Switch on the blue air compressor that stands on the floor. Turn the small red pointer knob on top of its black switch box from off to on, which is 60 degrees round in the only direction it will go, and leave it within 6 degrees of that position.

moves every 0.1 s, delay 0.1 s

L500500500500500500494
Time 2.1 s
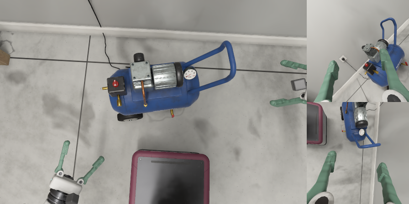C581 R587652287469591527524480595100e614610213 L447674240542508590582539458100e434612172

R501500500 L500500506498500500500
R502500500 L501499517494501499488
R504499500500500499500 L503497528490501498500
R506499500500500498500 L505495537486501498483
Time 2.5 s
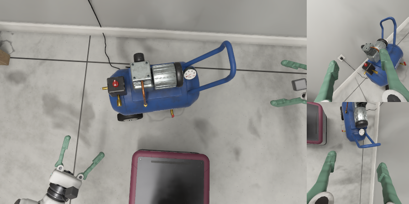C581 R588652287469591527524480595100e614610213 L447674245543514589582535455097e433611172

R506499500 L506493538484500499500
R506499500500501499500 L506491534485499499490
R506499500500501498500 L503491530488498498500
R506499499500500498500 L500490528491497498492
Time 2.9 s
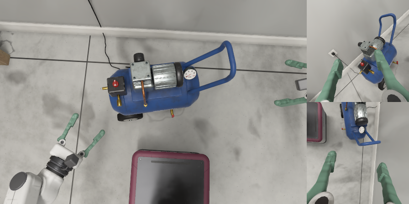C581 R591651287471592528525479595100e616609213 L450671261544531584583522448076e431609171

R506499500500500498500 L499490527492497499500
R506499500 L499489528492497499493
R506499500500500499500 L500489530491496499500
R507499499500500498500 L501489532489496499492
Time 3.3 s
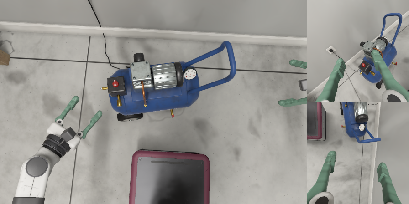C581 R593651286473592528524479595100e617608213 L449666274542541581585514449065e434612174

R507499499 L502488534487495500500
R506499500500501498500 L502488535485493502492
R506499500 L503486534485491502500
R506498500500500498500 L505482533485491502492
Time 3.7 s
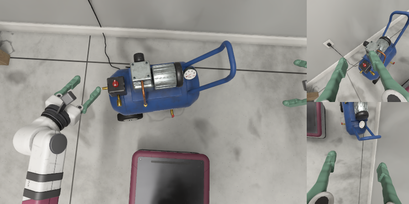C581 R596651286476593528524478594100e618607213 L450660289535557575589505454052e440619185

R505499500 L505482527487492503500
R504499500500500499500 L503485518490493502500
L502491510494496501500
hold
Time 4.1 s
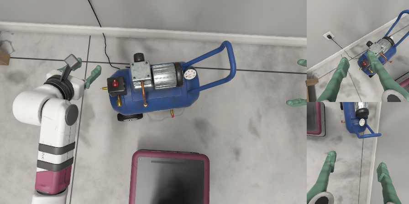C581 R598650286478593528524478594100e620606212 L452652300526570567593500464046e445622201

hold
L500500499
hold
R501501500 L500501500
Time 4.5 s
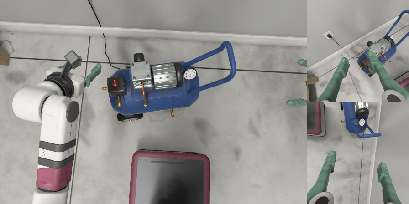C581 R598650286478593528524477594100e620606212 L452652300525570566593500464046e445622203

R501504500e500504500 L500504500e501504501
R500508500e500509500 L500508500e501509501
R500512500e500513500 L500512500e500513501
R500515500e500516500 L500516500e500517501
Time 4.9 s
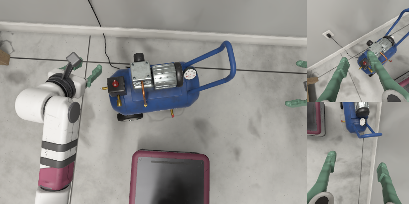C581 R598653286478593528524477594100e620608212 L452655300525570566593500464046e446624203

R500519500e500519500 L500519500e501520500
R500523500e499521500 L500522500e501521500
R500526500e498523499 L500526500e502521500
R500524500e498522499 L500525500e502521500
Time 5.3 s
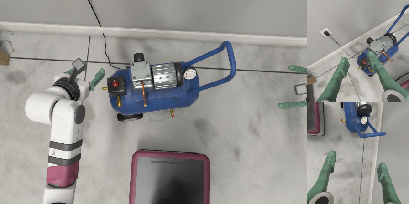C581 R598662286478593528524478594100e619616212 L452664300525570566593500464046e446633203

R500520500e500520500 L500521500e501520500
R500519500e500520500 L500519499e500520500
R500519500e500520500 L500519499e500520500
R500520500e500520500 L500520500e501520501
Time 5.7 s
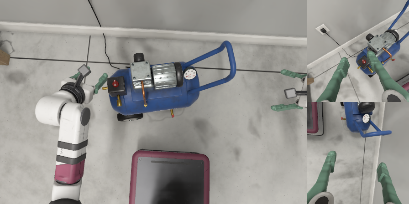C581 R598672286478593528524478594100e619625212 L452674300525570566593500464046e446642203

R500519500e500520500 L500519500e500520501
R500520500e500520500 L500519500e500520501
R500519500e500520500 L500519500e500520501
R500520500e500520500 L500521500e501520501
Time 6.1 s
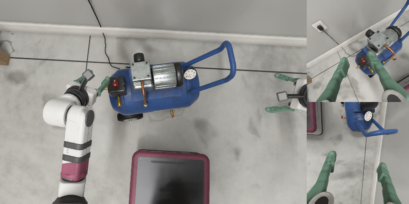C581 R598681286478593528524478594100e619634212 L452683300525570566593500464046e446651203

R500520500e500520500 L500520500e501520501
R500519500e500520500 L500519500e500520500
R500520499e500520500 L500520500e500520500
R500520500e500520500 L499520500e500520500
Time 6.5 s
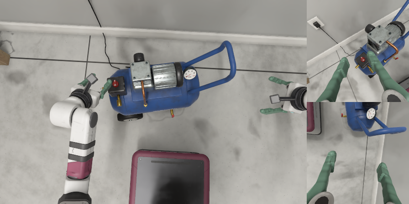C581 R598690286478593528524477594100e619643212 L452692300525570566593500464046e446660203

R500519500e500520500 L500518500e500520501
R500519500e500520500 L500519500e501520500
R500519500e500519500 L500519500e501520500
R500520500e500520500 L500520500e501520500
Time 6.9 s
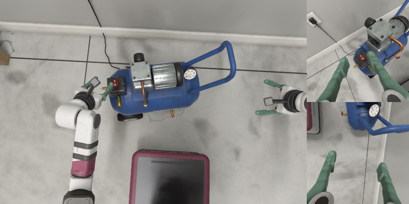C581 R598699286478593528524477594100e619652212 L452701300525570566593500464046e446669203

R500520500e500520500 L500520500e501520500
R500520500e500520500 L500520500e500520500
R500519500e500520500 L500519500e500520500
R500519500e500520500 L500520500e500520500
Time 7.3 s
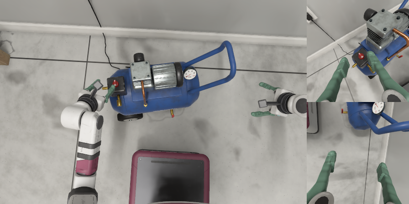C581 R598708286478593528524477594100e619661212 L452710300525570566593500464046e446678203

R500519500e500520500 L500520500e500520500
R500520500e500520500 L500520500e500520500
R500519500e500520500 L500519500e500520500
R500519500e500520500 L500519500e500520500
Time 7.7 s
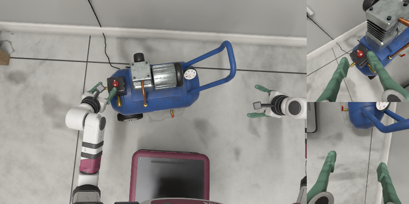C581 R598717286478593528524477594100e619670212 L452719300525570566593500464046e446686203

R500518500e501519500 L500517500e500520500
R500515500e502518501 L500514500e499519501
R500511500e502514501 L499511500e499515501
R500506500e501508500 L499507500e499508500
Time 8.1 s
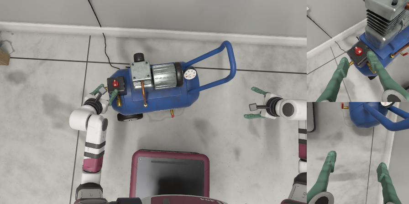C581 R598724286478593528524477594100e620679212 L452726300525570566593500464046e446695203

hold
hold
hold
hold
L503505505
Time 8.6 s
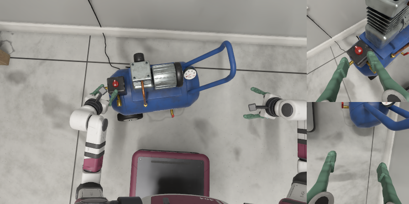C581 R598725286478593528524477594100e620681213 L452727300525570566593500464046e445697203

L506510511499500500497
R500501500 L508514516
L508517517500499500494
L507516515
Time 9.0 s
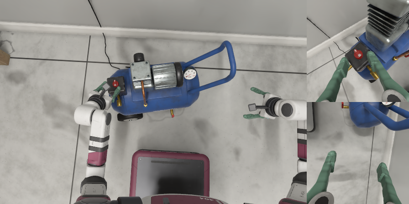C581 R598725286478593528524477594100e620681213 L455732305525571566593500464046e449698207

L505513513
L504510509500500500496
L502507506
L501503503
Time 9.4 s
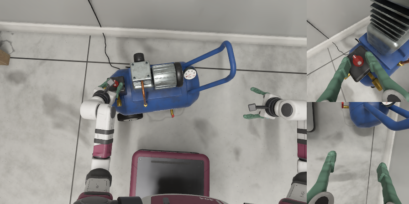C581 R598725286478593528524478594100e620681213 L457737311525571566594500465037e453698213

hold
hold
L500500500500500500463
hold
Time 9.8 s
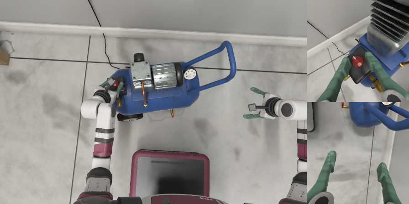C581 R598725286478593528524478594100e620681213 L457738311525571566594500465036e453698214

hold
hold
hold
hold
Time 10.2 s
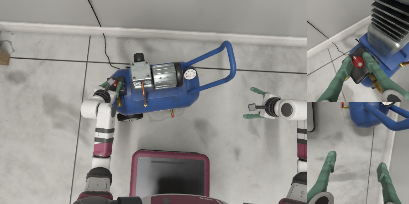C581 R598725286478593528524478594100e620681213 L457738311525571566594500465025e453698214

hold
hold
L500500499500504500500
L500500499500508500500
L501500499500512500500
